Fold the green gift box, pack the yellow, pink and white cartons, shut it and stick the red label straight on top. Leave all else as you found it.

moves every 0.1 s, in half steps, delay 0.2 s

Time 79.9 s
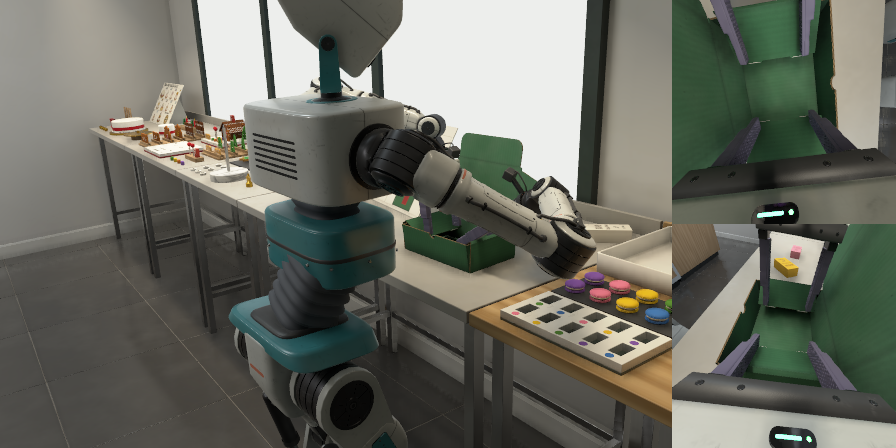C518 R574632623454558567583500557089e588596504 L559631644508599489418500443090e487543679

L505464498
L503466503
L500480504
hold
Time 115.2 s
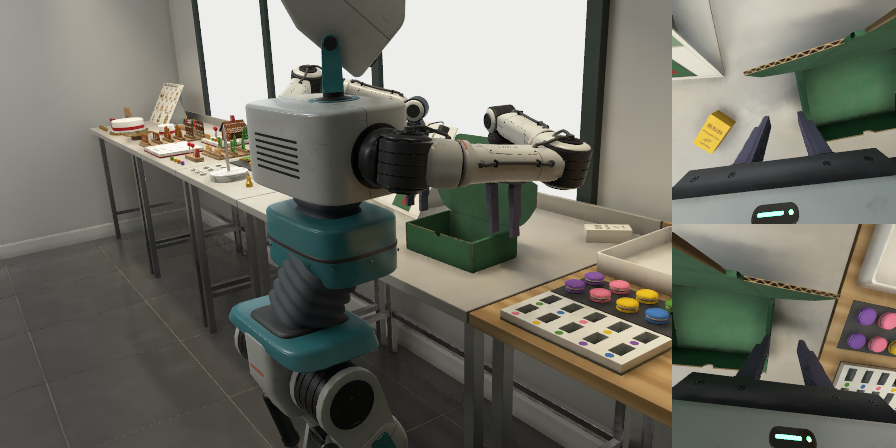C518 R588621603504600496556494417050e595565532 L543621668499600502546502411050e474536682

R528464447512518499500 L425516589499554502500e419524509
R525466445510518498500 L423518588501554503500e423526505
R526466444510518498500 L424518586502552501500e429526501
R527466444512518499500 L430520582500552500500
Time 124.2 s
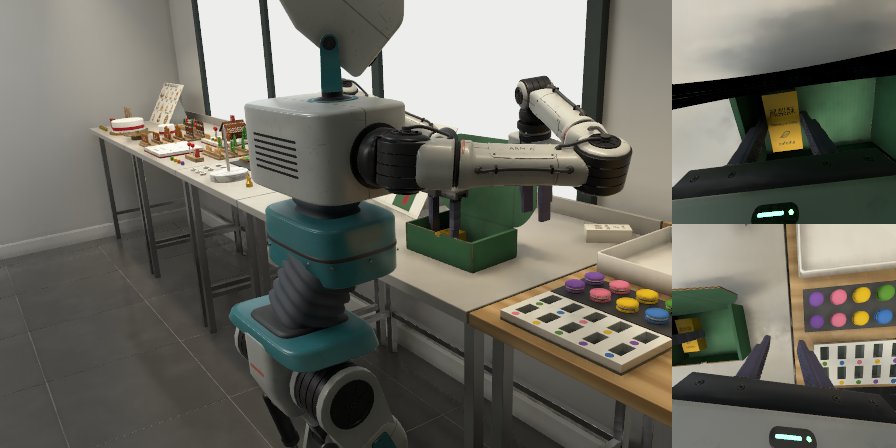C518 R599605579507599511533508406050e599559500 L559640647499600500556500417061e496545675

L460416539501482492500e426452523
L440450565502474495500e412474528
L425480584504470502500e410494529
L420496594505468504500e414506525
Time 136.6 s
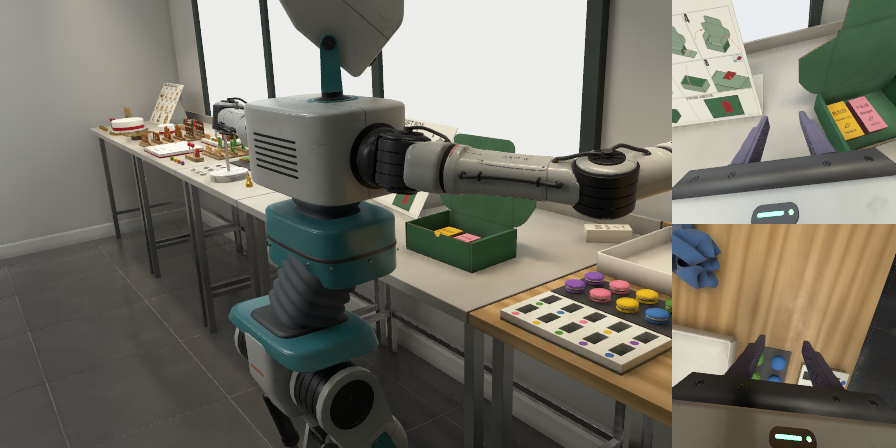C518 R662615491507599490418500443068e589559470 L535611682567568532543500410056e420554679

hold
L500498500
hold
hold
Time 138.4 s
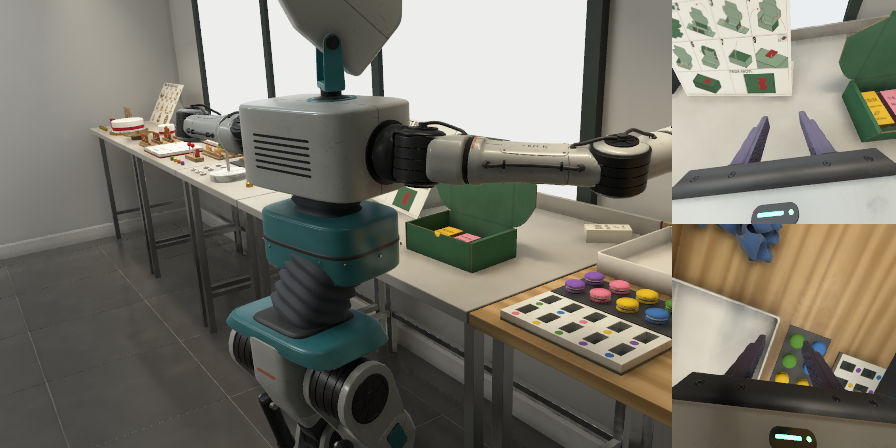C518 R673615529510599491430500429068e604558494 L510611692559567544560500420056e395556664

R499500502 B505500576
B505500575
B504500572
B504500567
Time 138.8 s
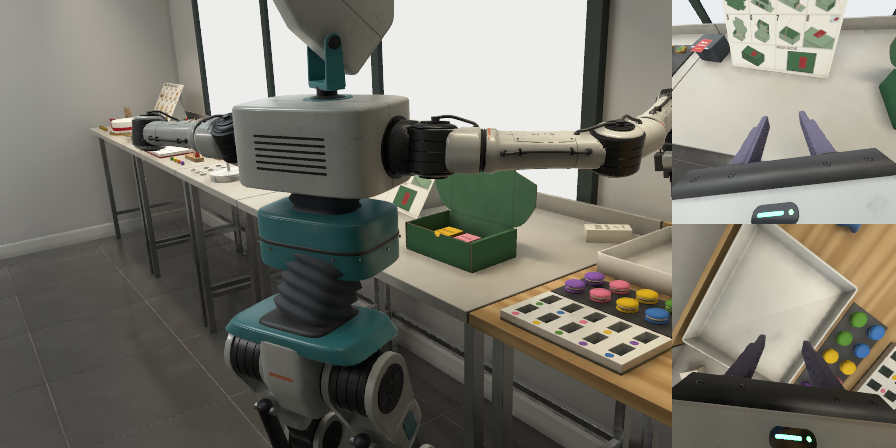C518 R674615576512599493449500414068e616558526 L478611697548567556576500435056e373556643

R501498498 B504500561
B503501553
L502500501 B502501543
R499498497 B502500532
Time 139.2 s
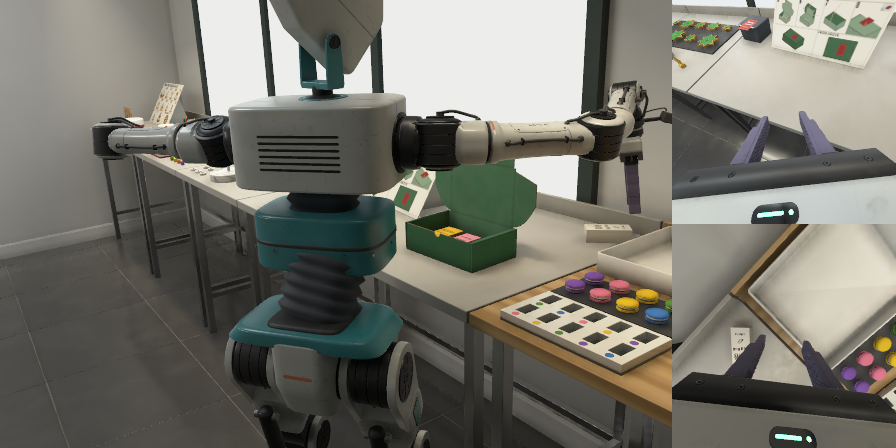C518 R666615617513599495467500405068e619558556 L450611695535567565588500453056e358556620

R502500496 L503500499 B501500521
B501500510
R502500496 L502500501
R501500498500502500500
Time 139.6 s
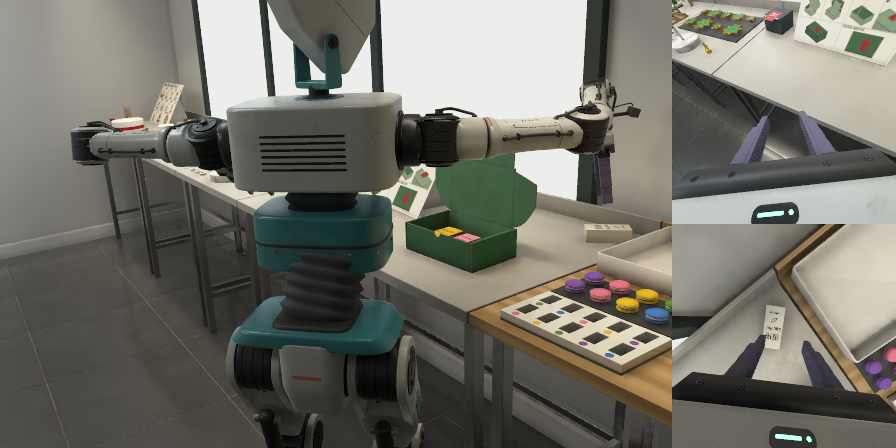C518 R659615637514599497478500403068e619558571 L436611692528567568593500462056e352556608

hold
R500500500500500500500
hold
hold
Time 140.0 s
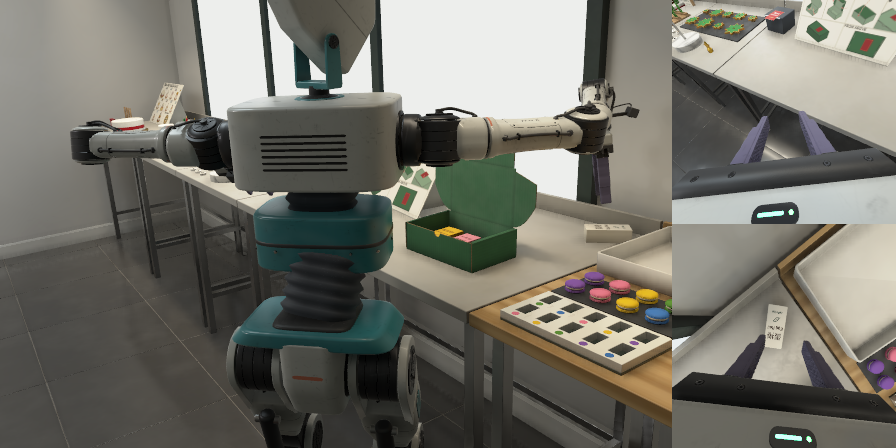C518 R659615637514599497477500403068e619558572 L435611692528567568593500463056e352556608

R513526510500500500496
R527554519
R530566522
R525566518
R517568512501502498500
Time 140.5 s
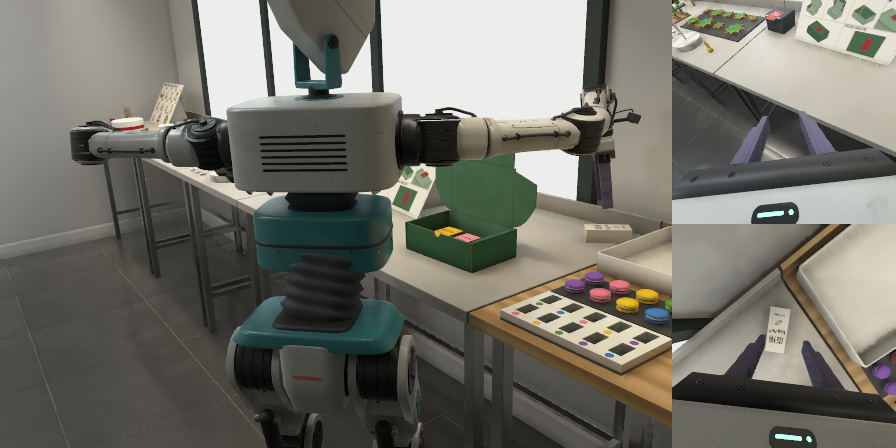C518 R662621639513599497477500403068e618560575 L435611692528567568593500463056e352556608

R508570506
R504558502
R502540501
R500520500
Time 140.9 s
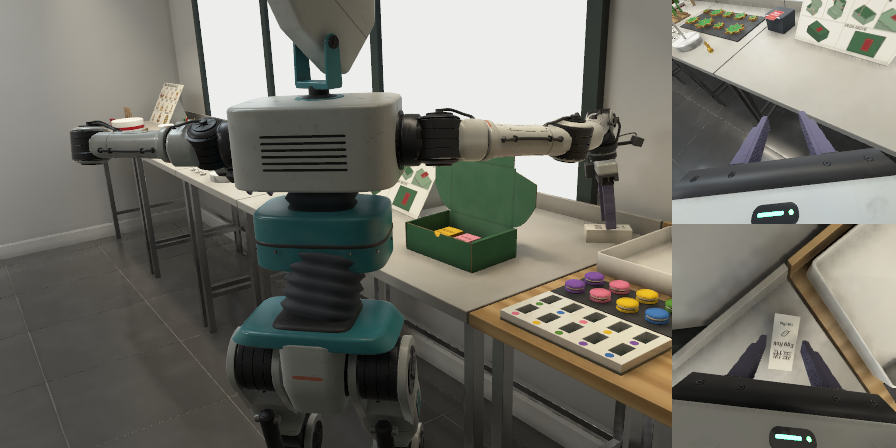C518 R666636642513599496476500403064e615565582 L435611692528567568593500463056e352556608

hold
hold
hold
hold
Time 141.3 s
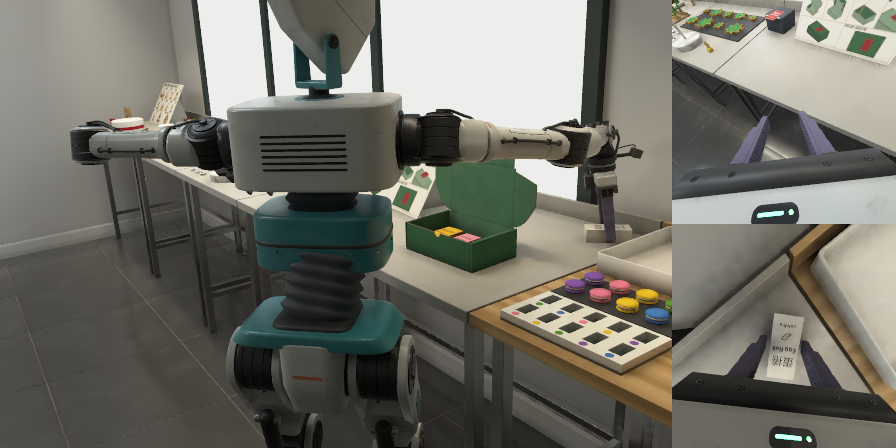C518 R666641642514599497476500403064e615568582 L435611692528567568593500463056e352556608

hold
hold
hold
R500500500500500500497
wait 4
R500500500500500500497
hold
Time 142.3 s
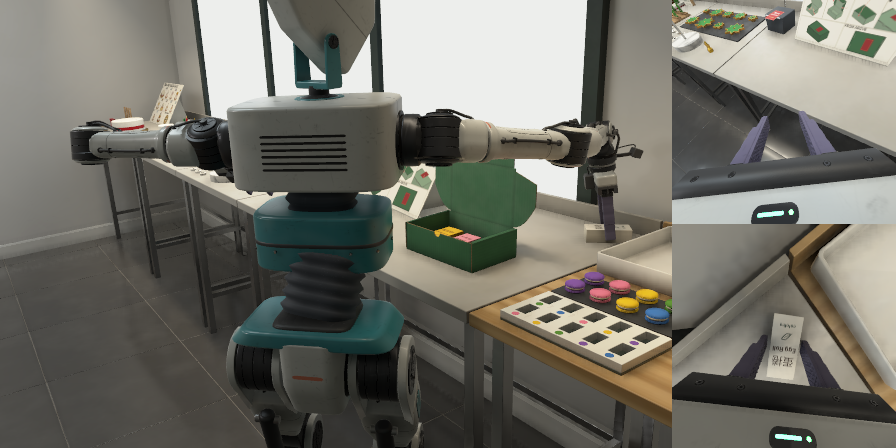C518 R666641642514599497476500403061e615568582 L435611692528567568593500463056e352556608

R500500500500500500497
hold
R500500500500500500497
hold
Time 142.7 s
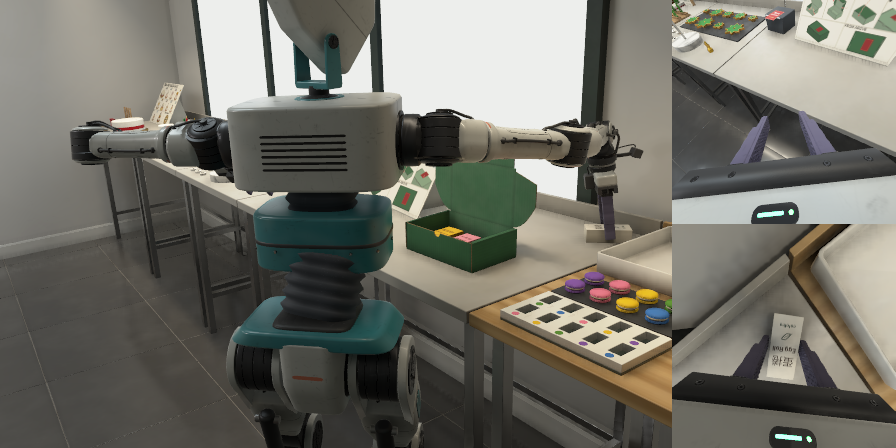C518 R666641642514599497476500403055e615568582 L435611692528567568593500463056e352556608

R500500500500500500497
hold
R500500500500500500497
hold
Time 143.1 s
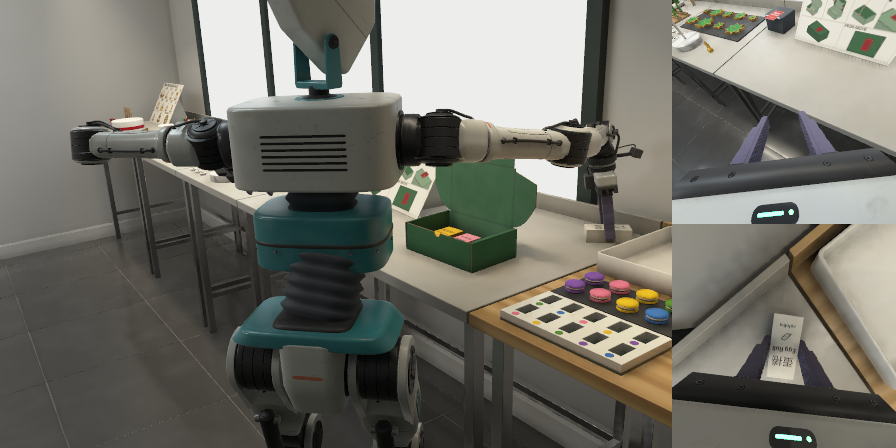C518 R666641642514599497476500403048e615568582 L435611692528567568593500463056e352556608

R500500500500500500497
hold
hold
R500500500500500500497
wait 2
R482464477499492502500
R464432453500486504500
R449430429499484506500
R436448418497480507500
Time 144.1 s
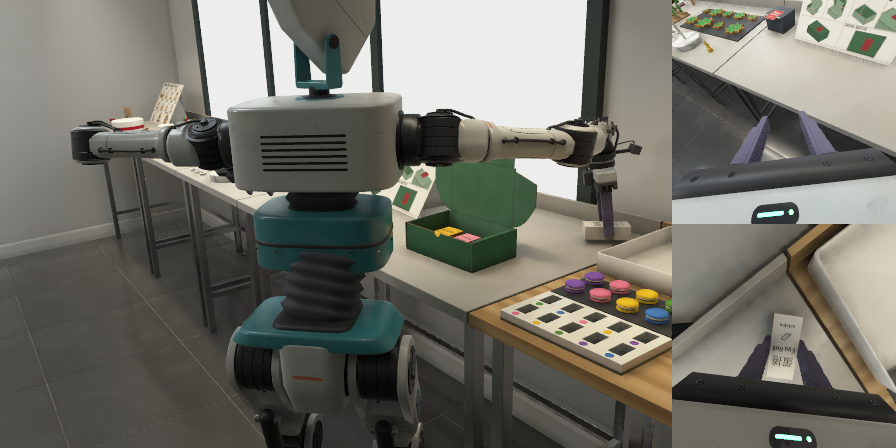C518 R663636639513599497480500402046e616567578 L435611692528568568593500463056e352556608

R429462415499478508500
R425468413500476509500
R423470413500474509500
R422468416502472510500
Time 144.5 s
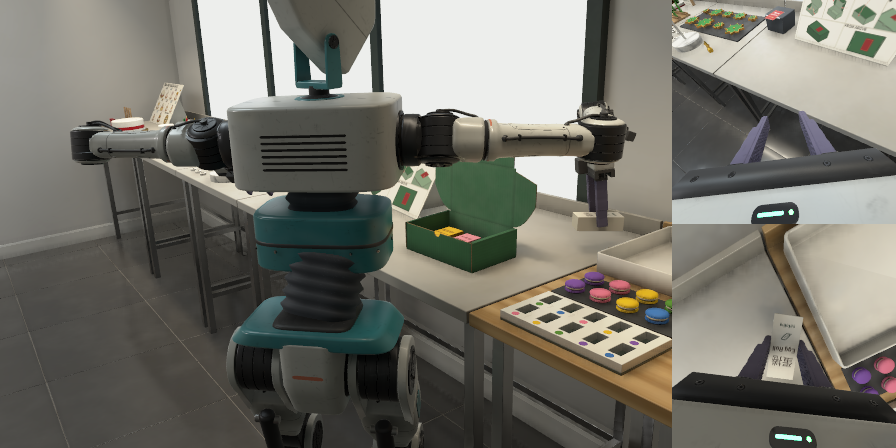C518 R649626622509600498495499400046e621560554 L435611692528567568593500463056e352556608

R418464419501474512500e477468404
R416460423499478513500
R413456430497478512500
R408456436495478511500
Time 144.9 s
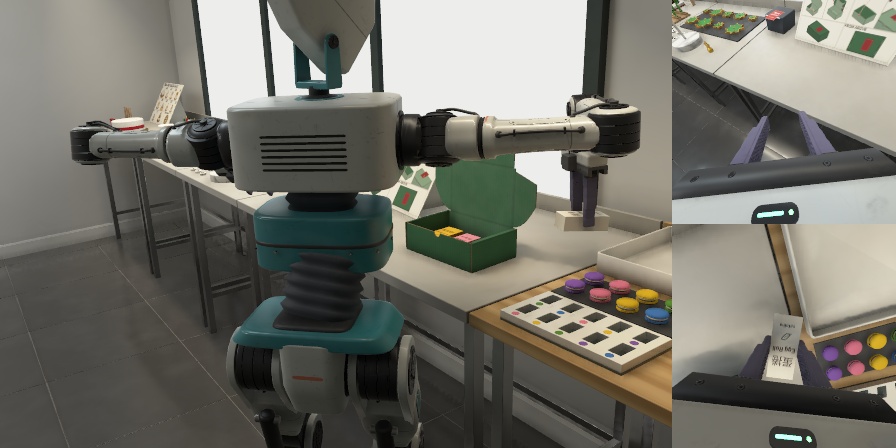C518 R632618604503600501515501401046e617552531 L435611692528567568593500463056e352556608

R400458448493480510500
R395462461494480508500
R389472483496478505500e501508498
R387484506498476504500
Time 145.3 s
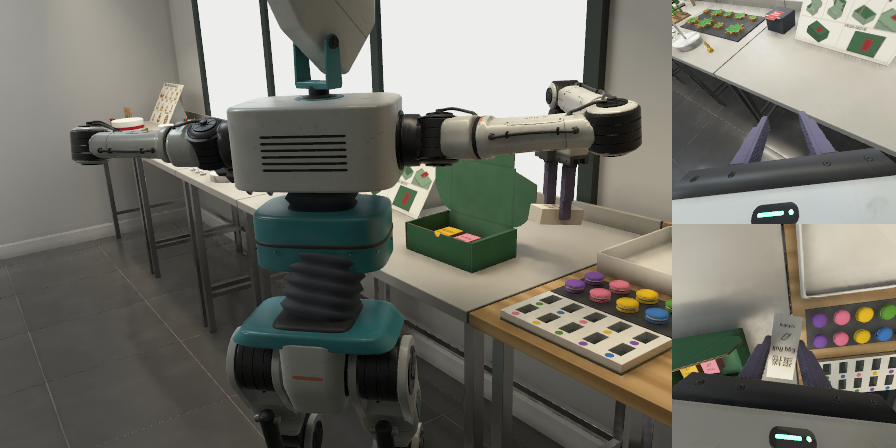C518 R612609592497600498530499405046e611548519 L435611692528567569593500463056e352556608

R398500537500476500500
R410516563502478496500
R430528582505482494500
R446538594509484489500
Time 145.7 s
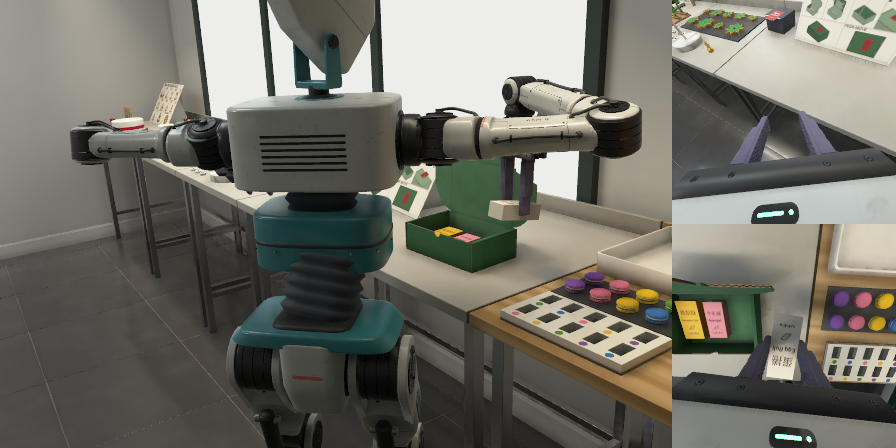C518 R589607595498600497547498411046e614550524 L435611692527567569593500463056e352556608

R464548598513488486500
R479552591515492482500
R490534557512496488500
R497510521
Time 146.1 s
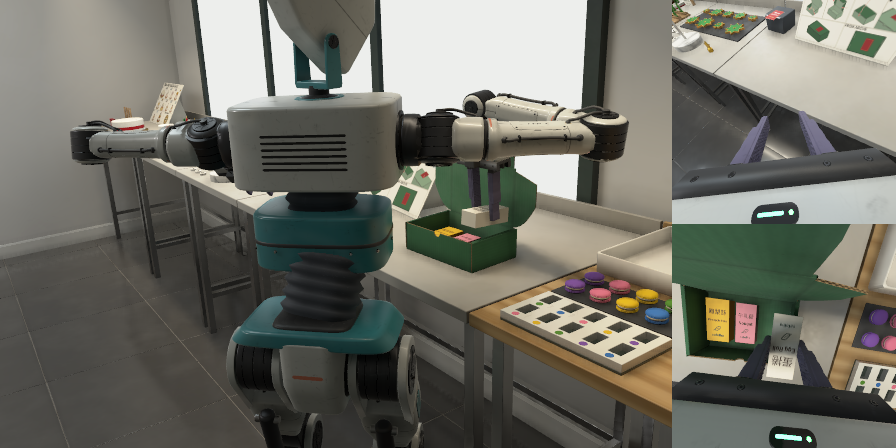C518 R579616616508600504556499417046e621558553 L435611692527568568593500463056e352556608

hold
hold
hold
hold
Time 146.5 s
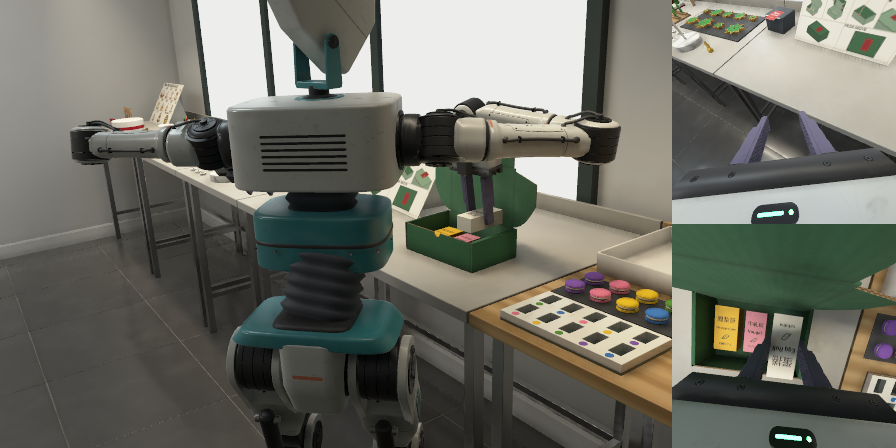C518 R578619620512599508556500417046e620562560 L435611692528567569593500463056e352556608

R503532503
R504564506500498500500
R503576503
R500570500
R498554499
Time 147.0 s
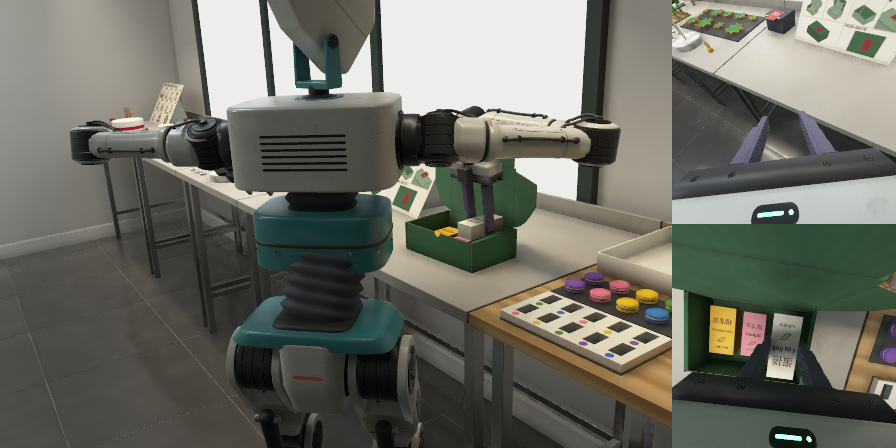C518 R578626621512599508557500418046e620563560 L435611692528567568593500463056e352556608

R499538502e498506504
R499524502e500498504
R498512504e500500504
R499506502
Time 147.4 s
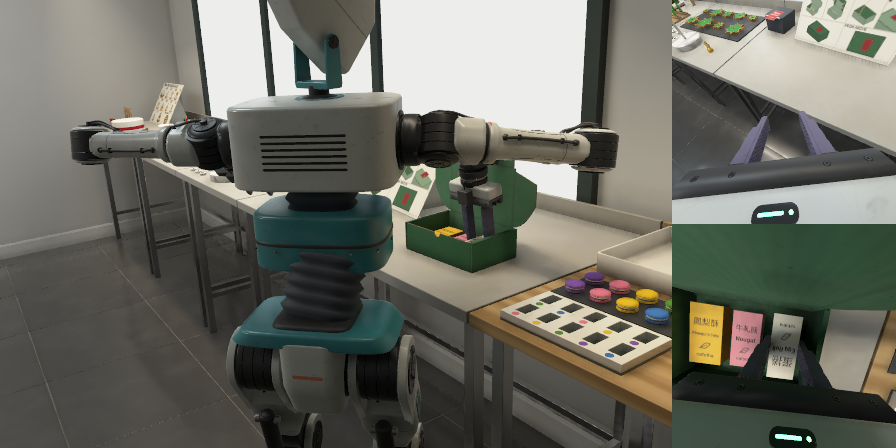C518 R578639621512599508557500418046e620566560 L435611692528567568593500463056e352556608

hold
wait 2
R500500500500500500508
hold
hold
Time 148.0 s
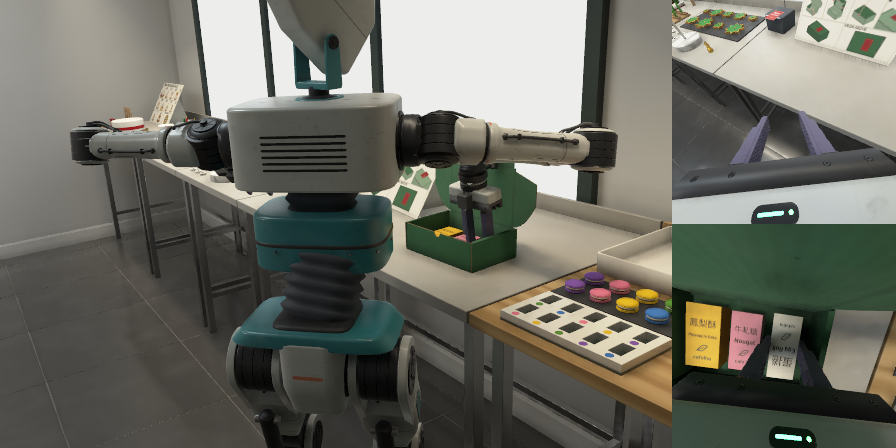C518 R578641622512599508557500418046e620566560 L435611692528567568593500463056e352556608

hold
hold
hold
R500446500 L520480494486488483528
R495396502500498500500 L542460486474478466500
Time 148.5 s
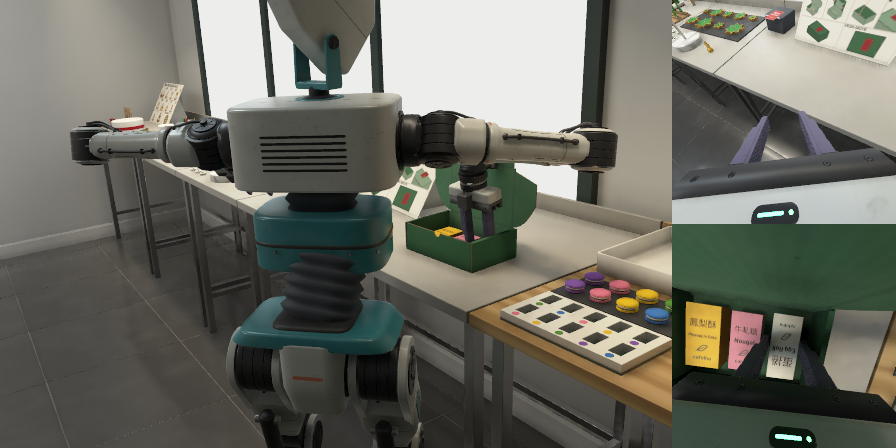C518 R578641622512599508557500418054e620566560 L435611692528567568593500463056e352556608

R475390513498482499500 L549452483470474460500
R446410528497466501500 L550452481467472461500
R418434544497456501500 L550450481466470463500
R399454553499452502500 L550450481465470465500
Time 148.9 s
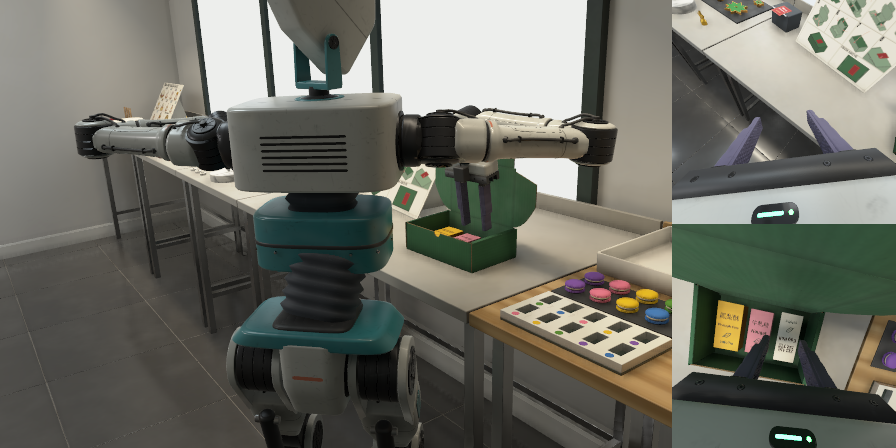C518 R574621624511599509564500424054e620563563 L444602689534572560594472481084e354553613

R391458556499448502500e455488624 L548452480465470465500
R391454556500446500500e451462614 L548450480465470466500
R393452557502446501500e444442600 L548450480462470467500e519464526
R394454555504448502500e435452589 L549450478462470467500e521464522
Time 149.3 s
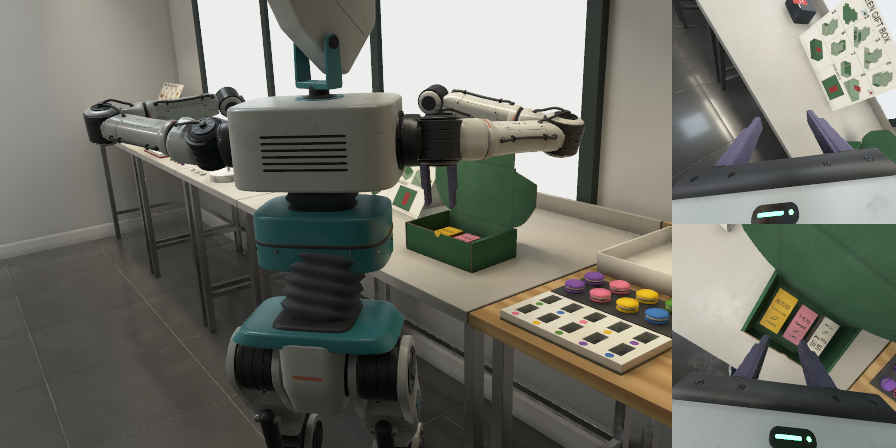C518 R553610635506599511588500452054e613563588 L455591685541577549584447513084e358546620

R393456557504448502500e430468582 L549448478463470470500
R393460557504448502500 L549448478460470471500
R393458557506450501500 L548450480460468473500
R402458552506452501500 L546452481462470476500
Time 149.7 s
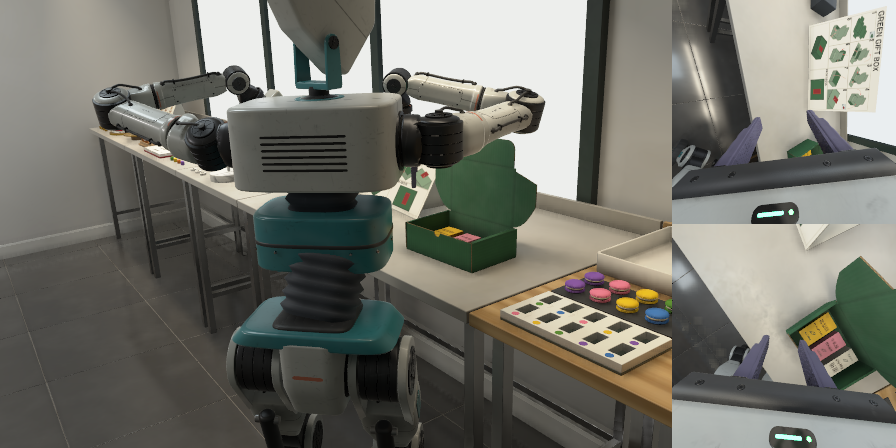C518 R529600648501599514600500491054e598553609 L465580680549579537563439548084e363538626

R439472532504470500500 L528470486476484485500
R480490511
L502500501501500498500
hold
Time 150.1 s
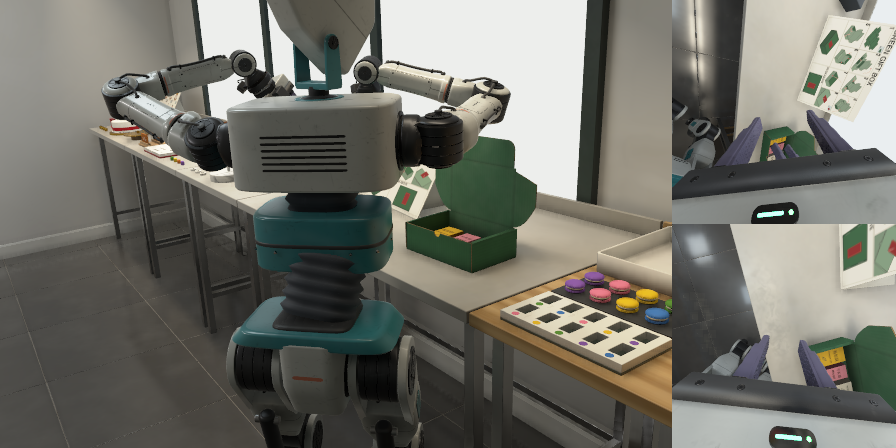C518 R512593657498599516598499519054e582548622 L473572677554579527544445571084e368533630

hold
hold
hold
B500500502
B500500509
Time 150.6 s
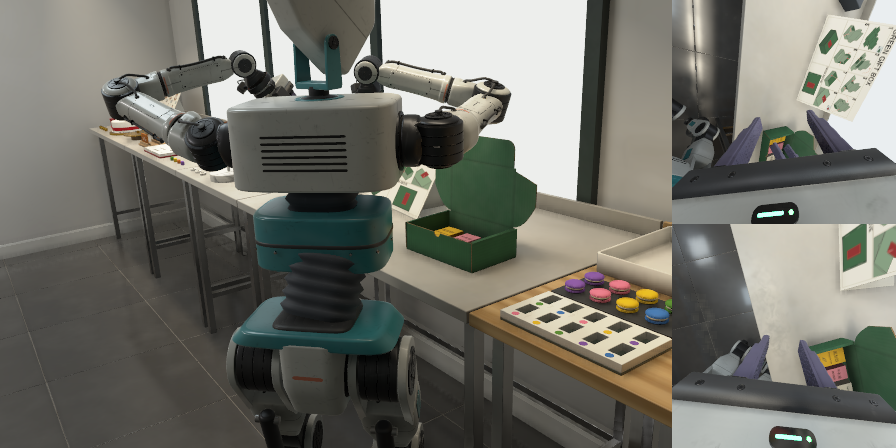C518 R512593657497599517598500518054e582548622 L473572677555579528544444570084e368533630

B500500519
B500500530
R497500501500498500500 L498500499 B500500539
B500500548
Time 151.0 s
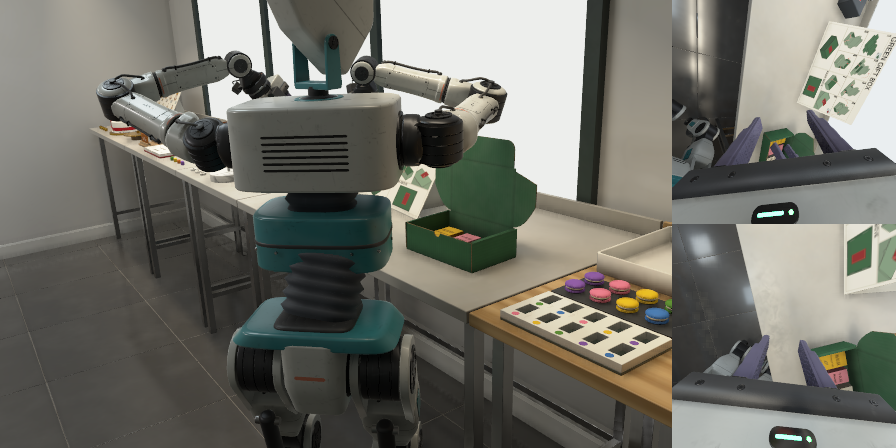C518 R509593658496599517597500522054e581548624 L468572676554579530541444572084e366533627

L498500499 B500500555
B500500562
L498500499 B500500568
R498500499 B500500573
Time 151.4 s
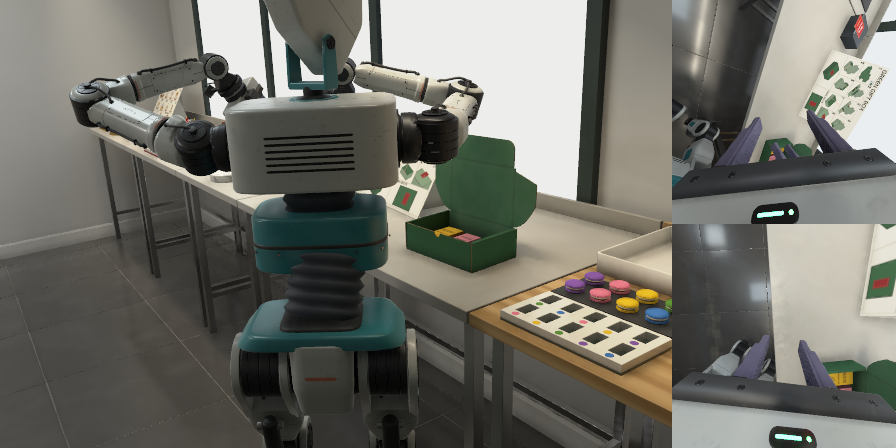C518 R493593661494599516593500538054e570548638 L450572673548579538530444578084e357533609

B500500576
B500500578
B500500579
B500500579
